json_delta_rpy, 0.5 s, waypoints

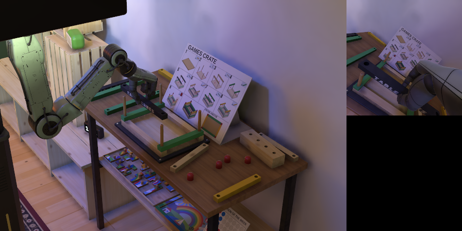R 520 -13 197, 1 0 -100, 100 -2 1, 9, tips 20 36 148, 21 75 150, 8 54 76, -13 51 67. Base. Camera -540 -1614 1289, 51 68 -52, 80 -60 0

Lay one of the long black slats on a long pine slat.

{"arm": {"position": {"x": -7.2, "y": -2.1, "z": -33.0}, "rotation": {"roll": 0.1, "pitch": -0.6, "yaw": -1.0}, "grip": 0.00, "thumb": {"thumb_x": 3.3, "thumb_y": 22.1, "thumb_z": -7.1}, "index": {"index_x": 3.6, "index_y": -22.4, "index_z": -7.9}, "middle": {"middle_x": 0.0, "middle_y": -0.8, "middle_z": 0.6}, "ring": {"ring_x": 0.0, "ring_y": -0.8, "ring_z": 0.6}}, "base": {"forward": -0.2, "left": 0.0, "turn_left": 0.0}}
